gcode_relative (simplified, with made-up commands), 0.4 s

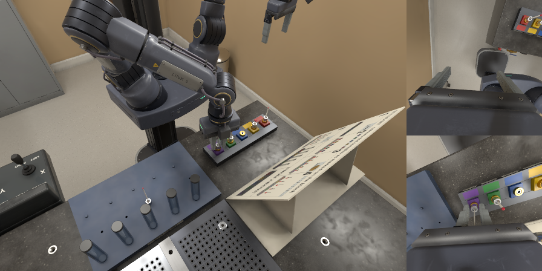R 444 -115 62, 0 0 -100, 37 93 0, 23. L 311 301 239, 0 0 -100, 0 -100 0, 110. Base. Camera 762 -464 664, -48 43 -77, 67 74 0

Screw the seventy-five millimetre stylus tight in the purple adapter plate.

T1 G91 G1 X-0.4 Y-0.1 Z0.3 A-0.1 B0.1 C0.4 S0.5
